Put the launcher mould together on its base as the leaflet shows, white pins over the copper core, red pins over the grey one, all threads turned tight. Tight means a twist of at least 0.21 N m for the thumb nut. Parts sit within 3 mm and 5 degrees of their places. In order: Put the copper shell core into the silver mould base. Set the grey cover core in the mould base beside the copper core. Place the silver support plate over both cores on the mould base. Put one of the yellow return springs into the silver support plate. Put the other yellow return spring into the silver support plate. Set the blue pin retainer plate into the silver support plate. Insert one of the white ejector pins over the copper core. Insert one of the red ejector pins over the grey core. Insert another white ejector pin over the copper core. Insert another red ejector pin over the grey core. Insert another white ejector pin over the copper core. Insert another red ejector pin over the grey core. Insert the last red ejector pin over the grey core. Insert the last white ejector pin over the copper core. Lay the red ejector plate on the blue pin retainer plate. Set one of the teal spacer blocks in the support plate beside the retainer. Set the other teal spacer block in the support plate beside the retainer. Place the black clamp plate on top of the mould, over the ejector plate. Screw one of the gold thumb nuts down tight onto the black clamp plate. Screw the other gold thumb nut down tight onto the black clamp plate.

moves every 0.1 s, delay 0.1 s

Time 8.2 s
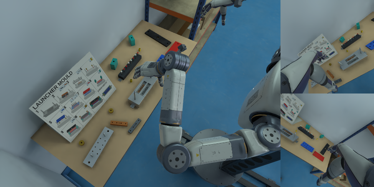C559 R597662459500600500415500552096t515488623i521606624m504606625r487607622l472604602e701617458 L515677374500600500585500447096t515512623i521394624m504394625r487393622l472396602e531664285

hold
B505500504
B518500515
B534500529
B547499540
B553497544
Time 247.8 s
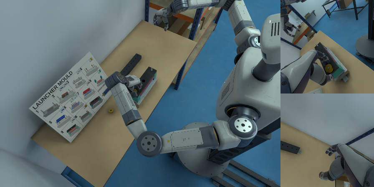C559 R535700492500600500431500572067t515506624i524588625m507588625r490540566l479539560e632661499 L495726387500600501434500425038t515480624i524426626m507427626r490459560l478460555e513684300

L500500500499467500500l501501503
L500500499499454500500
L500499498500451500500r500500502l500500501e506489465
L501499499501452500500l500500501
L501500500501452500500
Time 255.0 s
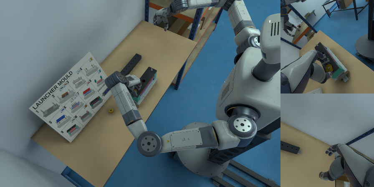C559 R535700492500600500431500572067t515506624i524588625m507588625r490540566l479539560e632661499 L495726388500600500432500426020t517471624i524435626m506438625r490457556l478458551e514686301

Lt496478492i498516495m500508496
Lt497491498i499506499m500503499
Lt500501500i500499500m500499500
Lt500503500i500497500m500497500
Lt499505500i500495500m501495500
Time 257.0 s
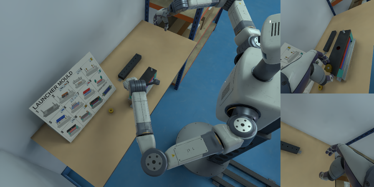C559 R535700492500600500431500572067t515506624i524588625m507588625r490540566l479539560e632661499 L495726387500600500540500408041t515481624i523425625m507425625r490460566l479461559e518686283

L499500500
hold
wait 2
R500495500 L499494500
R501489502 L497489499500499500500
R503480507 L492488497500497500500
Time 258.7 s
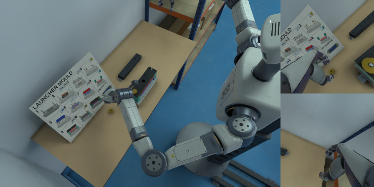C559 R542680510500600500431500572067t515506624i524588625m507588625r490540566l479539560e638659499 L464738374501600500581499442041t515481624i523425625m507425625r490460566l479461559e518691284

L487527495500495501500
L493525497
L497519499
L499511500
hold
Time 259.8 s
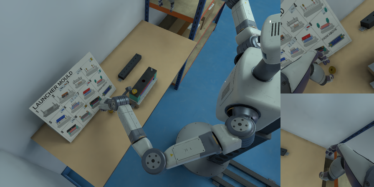C559 R542680510500600500431500572067t515506624i524588625m507588625r490540566l479539560e638659499 L459751372500600500585499448041t515481624i523425625m507425625r490460566l479461559e519697286

L500514500
L500510500
L500505500
hold
hold
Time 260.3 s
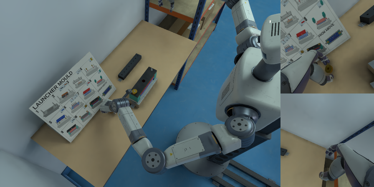C559 R542680510500600500431500572067t515506624i524588625m507588625r490540566l479539560e638659499 L459757372500600500585499448041t515481624i523425625m507425625r490460566l479461559e520698287

Lt500494500i500506500m500506500
Lt500488500i500512500m500512500
Lt500488500i500512500m500512500
Lt500497499i500502499m500502499
Lt500493498i500502499m499501499r500500498l500500499
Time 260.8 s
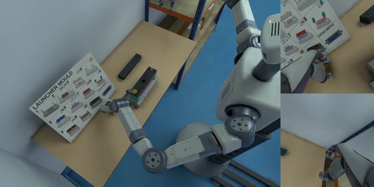C559 R542680510500600500431500572067t515506624i524588625m507588625r490540566l479539560e638659499 L459757372500600500585499448024t515474625i524435626m507434626r490460566l479461559e520698287

Lt501487496i499504498m499504497r500500497l500500497
Li499506499
Lt501488497i499508498m500507498r500500497l501500497
Lr500500497
Lt501488497l501499498
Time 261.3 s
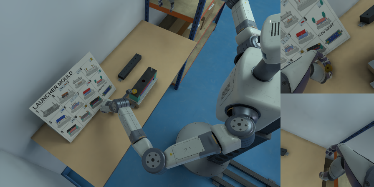C559 R542680510500600500431500572067t515506624i524588625m507588625r490540566l479539560e638659499 L459757372500600500585499448022t515471624i524434625m506434625r490460562l479461556e520698287

Lr500500497l500500498
Ll500500498
L500496500
L500490500r500499498l500499498
L500478500
L500465500
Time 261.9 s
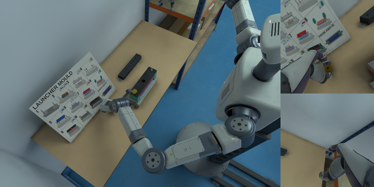C559 R542680510500600500431500572067t515506624i524588625m507588625r490540566l479539560e638659499 L459755372500600500585499448022t515471624i524434625m506435625r491460559l479460553e520698287

L503455502r499499499l500499499
L509449508
L517452515500496500500e493479506
L526459524500490500500r500499499
L534470530500485499500
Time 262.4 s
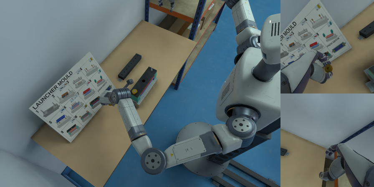C559 R542680510500600500431500572067t515506624i524588625m507588625r490540566l479539560e638658499 L464732376500600500587500451022t515471624i524434625m506435625r490459557l478459551e517688288

L539480535500484499500
L540486537499484500500
L541489537499485500500e494495544
L542489538500485500500
L541489537500485500500
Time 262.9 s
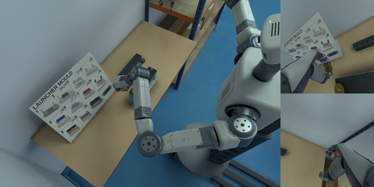C559 R542680510500600500431500572067t515506624i524588625m507588625r490540566l479539560e638659499 L483723394500600500597500476022t515471624i524434625m506435625r490458556l478459551e513686307

L542489537500485499500
L541488537499485499500e506494556
L541489537499485500500e507479554
Re501497500 L541489537499485500500e509467554
L540489536500485500500e514462552
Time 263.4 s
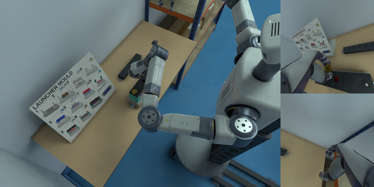C559 R542680510500600500431500572067t515506624i524588625m507588625r490540566l479539560e638658498 L504717413500600500600500503022t515471624i524434625m506435625r490458556l478459551e516679334

Re501497500 L539490534500486500500e519462550
L532497528500488500500e519470541
L523506520500492500500e515484528
L512513511500495499500e509499516
L505516504e504505507
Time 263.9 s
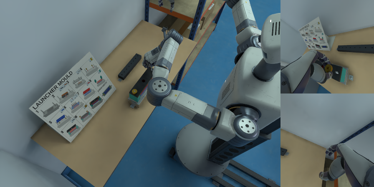C559 R542680510500600500431500572067t515506624i524588625m507588625r490540566l479539560e638658498 L520716427500600500597500522022t515471624i524434625m506435625r490458556l478459551e524667352

L501512501e501505502
R500500500 Le500503500
hold
L500500500
L500500500
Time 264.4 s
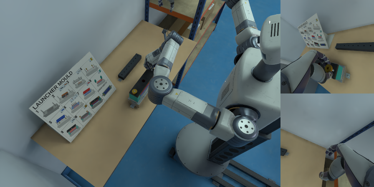C559 R542680510500600500431500572067t515506624i524588625m507588625r490540566l479539560e638658498 L520720428501600500597499524022t515471624i524434625m506435625r490458556l478459551e524669353

Re502493500 L500501500
L500503500499501501500
L501505501498501501500
L501508500
L500508500
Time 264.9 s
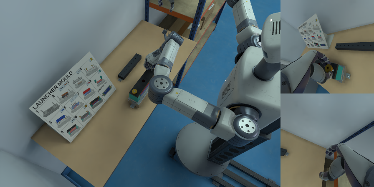C559 R542680510500600500431500572067t515506624i524588625m507588625r490540566l479539560e639657498 L521721427500600499597500523022t515471624i524434625m506435625r490458556l478459551e524668354

L500509500
L500508500t501491498i499506499m500504499
L500505500t500497499i500502499m500501499
Lt500501500i500499500m500499500
Lt500503500i500497500m500497500
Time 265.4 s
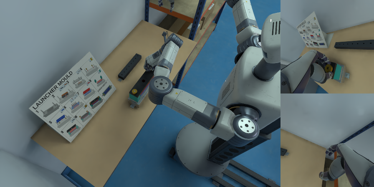C559 R542680510500600500431500572067t515506624i524588625m507588625r490540566l479539560e639657498 L521725428500600498597500523024t515473624i524434625m506434625r490458556l478459551e524671354

Lt500505500i500495500m500495500
Lt500518500i500483500m500483500r500500503l500500503
Lt500515500i500485500r500501504l500501503
Lr500502507l501502506
Lm500497500
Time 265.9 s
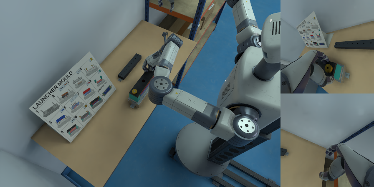C559 R542680510500600500431500572067t515506624i524588625m507588625r490540566l479539560e639657498 L521725428500600498597500523055t515488624i524418625m506418625r490459560l478459554e524671354

Lr500501505l500500503
Lr500500502l500500502
Lr500500502
hold
Ll500500501
L498500500
L497500499
